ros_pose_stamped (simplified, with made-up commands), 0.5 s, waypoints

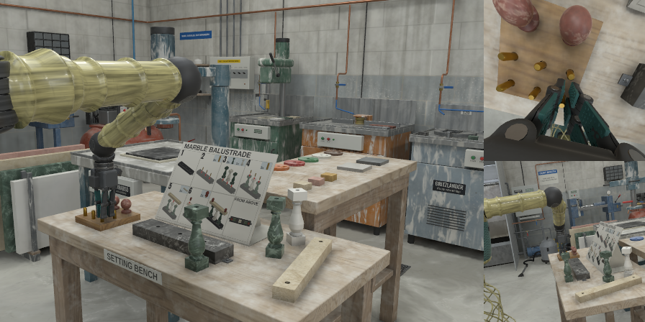R 688 227 813, -1 0 -100, -10 -100 0, 11. Base. Camera -279 -960 1271, 82 54 -19, 55 -83 1
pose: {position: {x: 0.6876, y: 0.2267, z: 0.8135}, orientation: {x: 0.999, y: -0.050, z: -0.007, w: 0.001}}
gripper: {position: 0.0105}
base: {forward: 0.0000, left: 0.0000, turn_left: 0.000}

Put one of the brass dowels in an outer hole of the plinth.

pose: {position: {x: 0.6995, y: 0.1733, z: 0.8881}, orientation: {x: 0.999, y: -0.050, z: -0.006, w: 0.000}}
gripper: {position: 0.0000}
base: {forward: 0.0001, left: 0.0000, turn_left: 0.000}
